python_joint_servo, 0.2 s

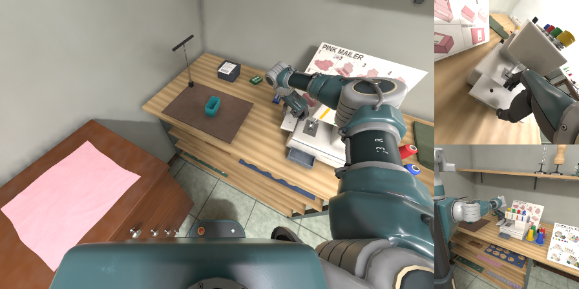R joints 87 32 -112 56 73 -106 144, 594 -362 100, -7 -14 -99, -49 -86 16, 51, tips 14 12 124, 23 78 125, 6 78 126, -10 43 56, -22 42 51. Torso joints 715. Base. Head 0 59. Camera 122 -4 620, 52 0 -86, 0 -100 0
arm.servo_j([1.512, 0.558, -1.953, 0.971, 1.282, -1.850, 2.505])
arm.gripper.move(0.051)
arm.move_thumb(0.014, 0.012, 0.124)
arm.move_index(0.023, 0.078, 0.125)
arm.move_middle(0.006, 0.078, 0.126)
arm.move_ring(-0.010, 0.043, 0.056)
arm.move_little(-0.022, 0.042, 0.051)
torso.move(0.715)
base.move(0.000, 0.000, 0.000)
head.move(-0.001, 1.027)

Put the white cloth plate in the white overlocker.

arm.servo_j([1.508, 0.564, -1.953, 0.976, 1.281, -1.845, 2.506])
arm.gripper.move(0.036)
arm.move_thumb(0.017, 0.030, 0.122)
arm.move_index(0.023, 0.068, 0.124)
arm.move_middle(0.006, 0.068, 0.124)
